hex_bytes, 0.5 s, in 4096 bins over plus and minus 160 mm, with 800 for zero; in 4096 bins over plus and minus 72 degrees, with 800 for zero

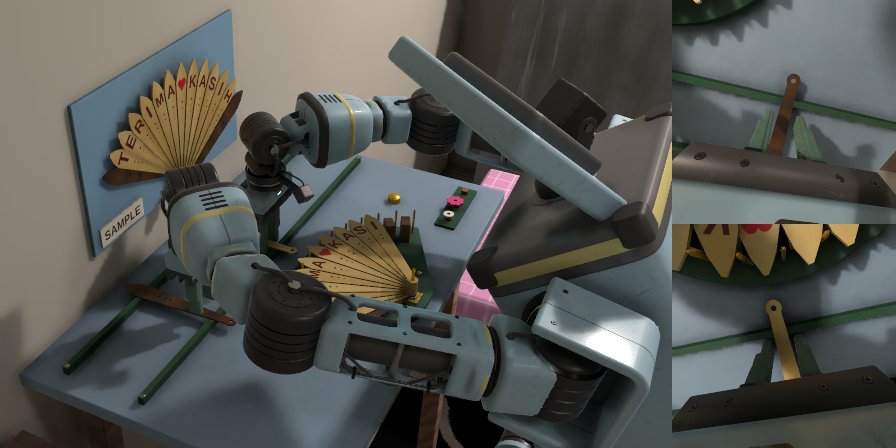R -98 876 1218, 0 100 0, -41 0 -91, 29. L -187 856 1025, 1 100 1, -42 2 -91, 30. Base. Camera 1700, 2 57 82, 100 -3 0

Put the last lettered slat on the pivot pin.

802802807800800800E43800800800800800800BB4800800800
